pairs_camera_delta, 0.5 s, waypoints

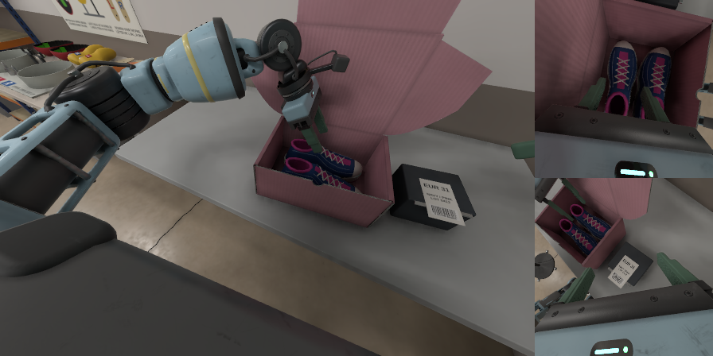R 379 -59 242, -31 10 95, 86 -39 32, 110. L 126 -98 430, 52 63 57, -34 77 -54, 62. Base. Camera 386, 0 -63 -77

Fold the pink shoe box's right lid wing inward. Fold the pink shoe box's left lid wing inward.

R: position x=+1 y=-7 z=+6 rotation rx=-0.5 ry=-1.5 rz=-2.6 | L: position x=-86 y=-61 z=-41 rotation rx=-1.4 ry=-1.5 rz=+1.1 | base forward=+0 left=+0 turn_left=+0.0
